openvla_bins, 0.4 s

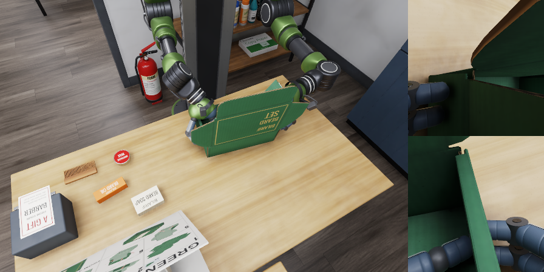R 2 29 786, 7 99 15, -99 9 -12, 4, tips 0 -10 126, 12 11 131, -12 12 130. L 219 -35 771, -54 81 22, -71 -31 -63, 46, tips 0 31 130, 12 -30 131, -12 -34 131. Base. Camera 1517, 1 -57 -82

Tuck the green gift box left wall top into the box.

128 128 128 128 128 128 1 128 128 128 128 128 128 128 127 127 125 136 134 122 169 86 86 128 128 128 128 128 128 128 130 128 128 128 128
